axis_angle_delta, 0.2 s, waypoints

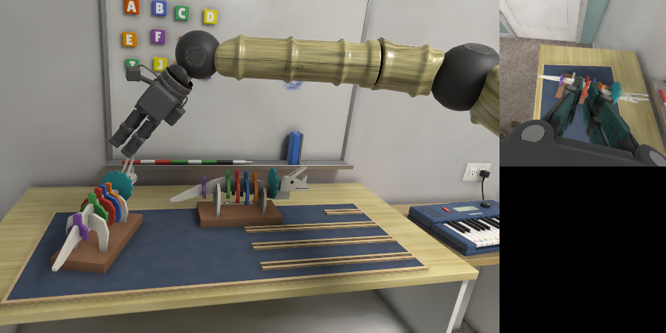R 912 151 273, 35 51 -79, 82 -57 0, 12. Base. Camera 186 316 485, 79 -51 -33, -52 -85 8

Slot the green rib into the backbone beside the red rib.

position: -0.2 -0.2 0.1; rotation: -0.38 0.89 0.27 0.4
base: 0.0 0.0 0.0
